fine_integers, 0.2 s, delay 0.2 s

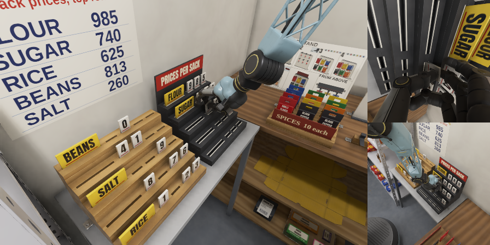R 593 -465 937, 53 -31 -78, 79 -13 59, 0, tips 0 8 164, 30 51 178, 0 29 179, -30 -25 119. Camera 456 196 1364, 29 -74 -61, -93 -37 1
59336,-46529,93703,19669,15442,3182,0,0,820,16433,3034,5069,17798,0,2924,17940,-3034,-2529,11917

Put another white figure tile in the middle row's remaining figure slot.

59183,-47367,92992,20468,15405,4828,27,0,813,16445,3034,5095,17775,0,2532,17842,-3034,-2520,11912
